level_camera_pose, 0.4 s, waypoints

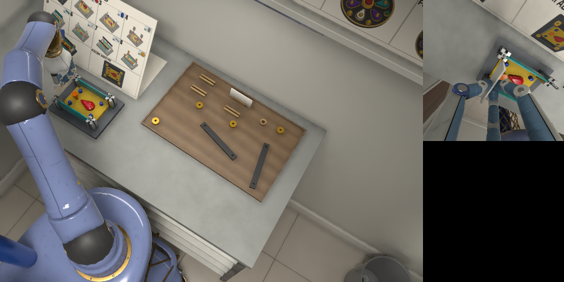R -390 1109 683, -5 100 -2, 85 3 -53, 0, tips 0 -11 146, 5 3 145, -6 4 145. Base. Camera 2079, 7 91 40, 100 -7 0
R403777421495600498585503447000t500500500i500500500m500500500 B500500500

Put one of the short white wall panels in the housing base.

R402782421497600500585502448003t500517490i487486488m511488491
